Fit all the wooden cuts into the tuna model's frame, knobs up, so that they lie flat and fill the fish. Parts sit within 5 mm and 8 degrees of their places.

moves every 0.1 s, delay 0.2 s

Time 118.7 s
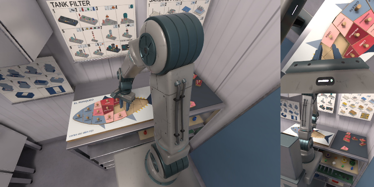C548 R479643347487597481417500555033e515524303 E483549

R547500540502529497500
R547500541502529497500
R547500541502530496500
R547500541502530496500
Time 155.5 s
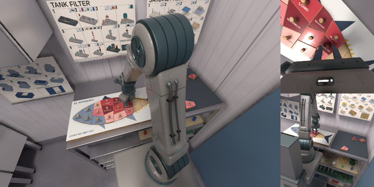C548 R478647359488599508552500586033e511523300 E483549

R545495502499515499500
R556497501499518499500
R562499501498520498500
R563500502498521498500
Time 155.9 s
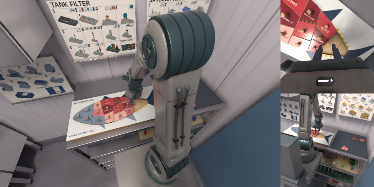C548 R494643360491599508566500575033e517522295 E483549

R563501502498521498500
R563501502498521498500
R563500501498521498500
R563500501497521499500
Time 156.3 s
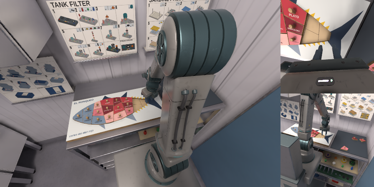C548 R520643360495600508586500551033e522521295 E483549

R563500502497521499500
R562500502498521499500
R562500502498520499500
R562500501498520499500
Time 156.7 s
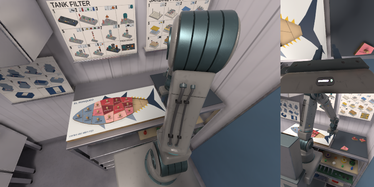C548 R547643361498600505597501522033e527523301 E483549

R559500502498520499500
R551500501498517499500
R540502501498513499500
R530505501499510500500e507510519
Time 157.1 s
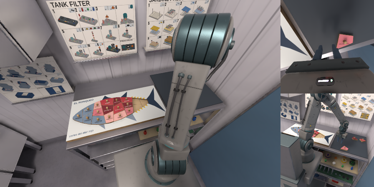C548 R573643362500600502600500493033e532526310 E483549

R521508500499507500500e505509516
R513508500500505499500e505506512
R506506500
R502503500500501500500
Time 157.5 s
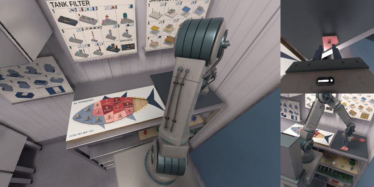C548 R585645362500600500598500480033e535530317 E483549

hold
hold
hold
R499507501
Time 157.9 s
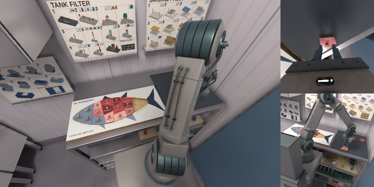C548 R586647362500600500598500478033e536530318 E483549

R499514501
R499516500
R500514499
R500508499
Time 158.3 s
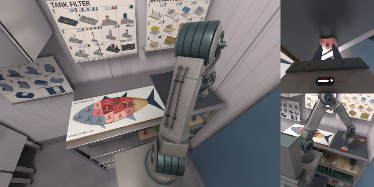C548 R585651362500600500598500478033e537532321 E483549

R500504500500500500467
hold
hold
hold
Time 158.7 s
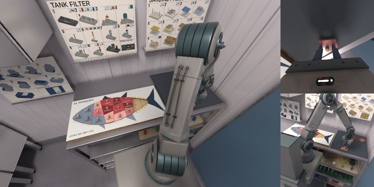C548 R585654362500600500598500478012e538533322 E483549

R500498500
R500491500
R499483500
R495478500
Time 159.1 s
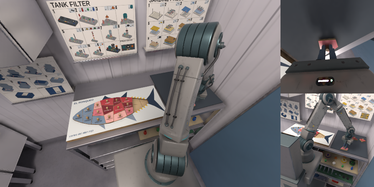C548 R585652362500600500598500478012e537532321 E483549

R489477499500499500500
R478478498500498500500
R466482498500497500500
R454487498500495500500
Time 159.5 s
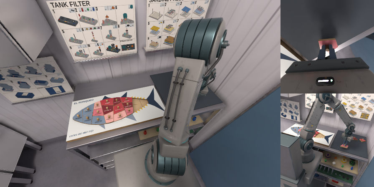C548 R580643362500600500598500480012e533528313 E483549

R445493497499495500500
R441496496499495500500
R440499496500494500500
R440500496500494501500
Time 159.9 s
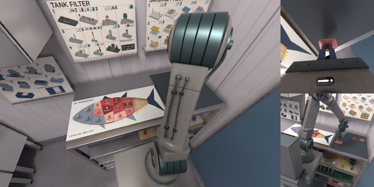C548 R558639360501600500599499487012e526523302 E483549

R440500496500494501500
R440500496500495501500
R440500496500495500500
R441500496500494500500
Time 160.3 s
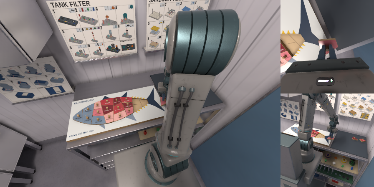C548 R533639359500600500600500495012e522521294 E483549

R441500497500494501500
R446502497500495501500
R454505498500496501500
R463509498500497501500
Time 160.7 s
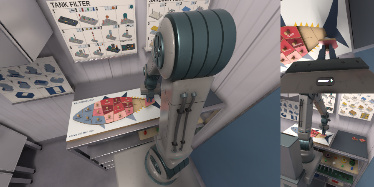C548 R508640357501600500600499503012e518521293 E483549

R472512498500497500500
R482513499500498500500
R489512499
R495507500
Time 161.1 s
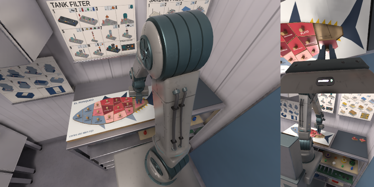C548 R495644356501600500600499507012e512522297 E483549

hold
R500500500
hold
R501501500
R501505501
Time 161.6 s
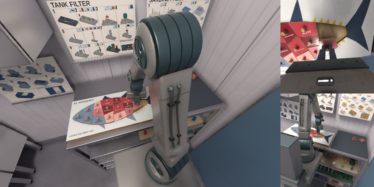C548 R494646356500600500600500507012e511523298 E483549

R501509502
R500510501
R500510500
R499509498
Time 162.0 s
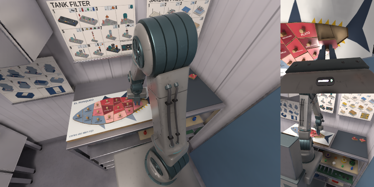C548 R494649356500600500600500507012e510524301 E483549

R498507496
R499505497
R500503499
hold
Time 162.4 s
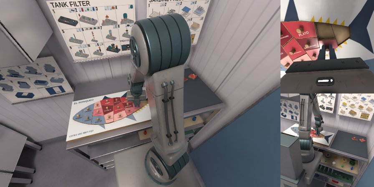C548 R494653355500600500600500507012e508525303 E483549

hold
R500500500500500500521
hold
hold
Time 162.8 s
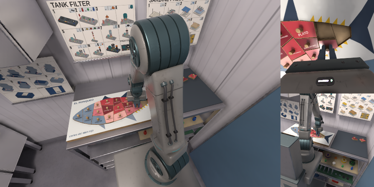C548 R494653355500600500600500507032e508525303 E483549

hold
R500499500
R500492500
R501485500
R506482504501501500500
R513483509501502500500
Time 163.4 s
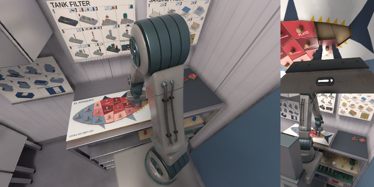C548 R494651355500600500600500507033e510524300 E483549

R524488517502504500500
R534492524503506500500
R545496531504508500500
R552499536505509500500
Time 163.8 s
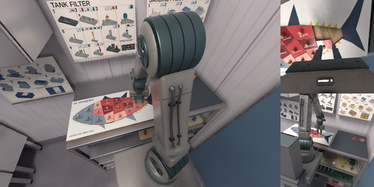C548 R501645361500600502600500503033e514523299 E483549

R556500538505509500500e504507522
R557500539505510499500e505509524
R556500539506510499500e508510526
R556500539506510499500e511511528
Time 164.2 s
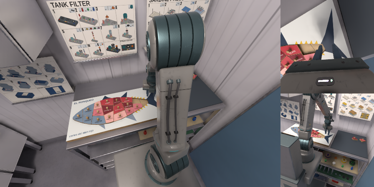C548 R523644376500600509599500490033e516526308 E483549

R557500538505509498500
R556500538505509498500
R556500539505510498500
R557499539506510498500
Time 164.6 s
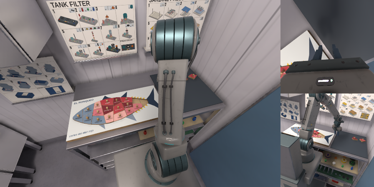C548 R547644392504599516597500476033e522531321 E483549

R557499539506510498500
R556499538505510498500
R556500538505509498500
R556500539505509497500
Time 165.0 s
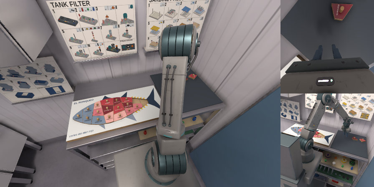C548 R571644409509597522592500462033e530540334 E483549

R557499539505510497500
R555499538505510497500
R549500534505509497500
R542500529504507497500
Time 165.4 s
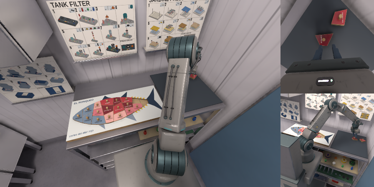C548 R596643425516595526586499449033e541554346 E483549

R532502522503505498500
R523504516503504499500
R514505511502503499500
R508504507
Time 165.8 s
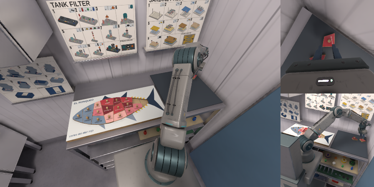C548 R612644436521593529581500441033e550566352 E483549

R503503503
hold
R500500500501500500500
hold
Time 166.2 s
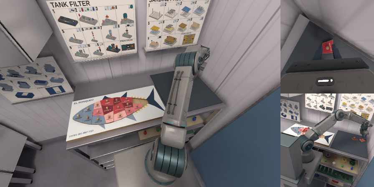C548 R615646439522593529580500440033e551568353 E483549

hold
R499506500
R499513499
R499516499
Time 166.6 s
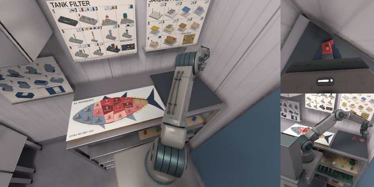C548 R615646439522593530580500440033e551568353 E483549

R500514500
R500509500
R500504500500500500467
hold
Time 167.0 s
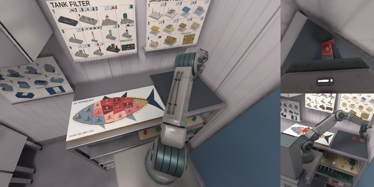C548 R615652439522593530580500440033e552570354 E483549

hold
hold
R499498500
R499491500
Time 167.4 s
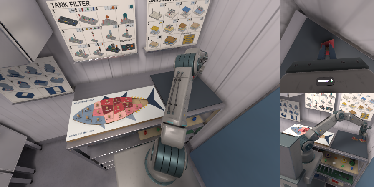C548 R615653439522593530580500440012e552570354 E483549

R499483499
R496478497500501500500
R490477494500502500500
R479478488500504500500
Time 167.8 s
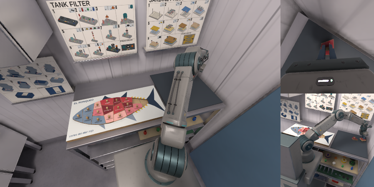C548 R614647438523593530579500439012e550567353 E483549

R468481482500506500500e465471489
R456487475499508499500
R447492471499510500500
R443496468500511500500
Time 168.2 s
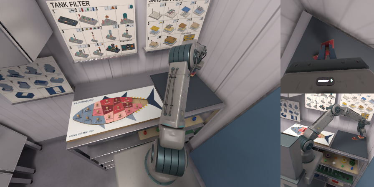C548 R602639431525593528574500433012e537555348 E483549

R443499467499511500500
R443500467499511500500
R443500468499511500500
R443500467499511500500
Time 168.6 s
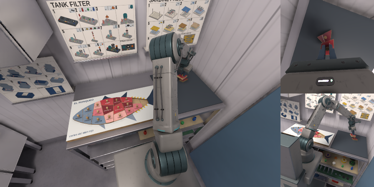C548 R578638417529593524563500422012e517544338 E483549

R443501468499511500500
R442501468500511500500
R442500468500511500500
R443500467499511500500e456499468
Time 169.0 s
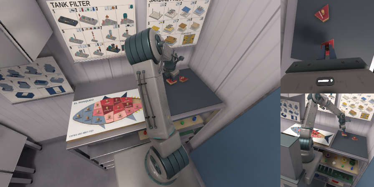C548 R554638403532593519550501413012e498539326 E483549

R443500467499511500500e458502467
R442500468499511500500e462503465
R443500468500511499500e465503465
R443500468500511499500e468505465
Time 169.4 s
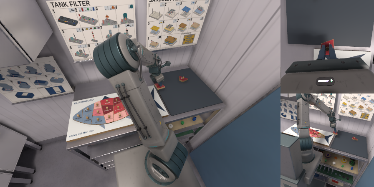C548 R529638389535593513535500406012e481538311 E483549

R443501469499511500500e471506465
R448503471499510500500
R456505475500509500500
R465509480500507500500
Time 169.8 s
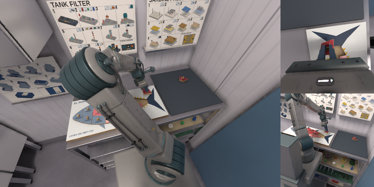C548 R506638376537593508520500402012e469541296 E483549

R473512485500505500500
R482514491499503500500
R489513494499502501500
R495508497500501501500
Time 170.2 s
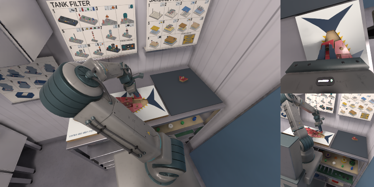C548 R494643369538592505513500401012e463545291 E483549

R499502499
hold
hold
R502504501
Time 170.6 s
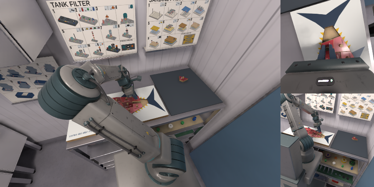C548 R493645368537593504512500401012e462545291 E483549

R503509501
R503511500
R501510499
R500508499
R500507500
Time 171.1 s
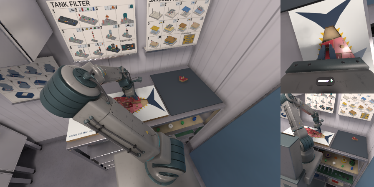C548 R493649368537593504512500401012e461547293 E483549

R500506500
R500504500
hold
hold
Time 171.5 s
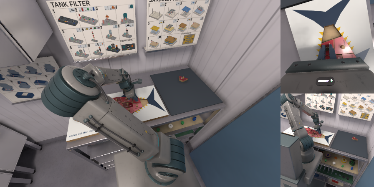C548 R493651368537593504512500401012e460548294 E483549

R500501500500500500521
hold
hold
hold
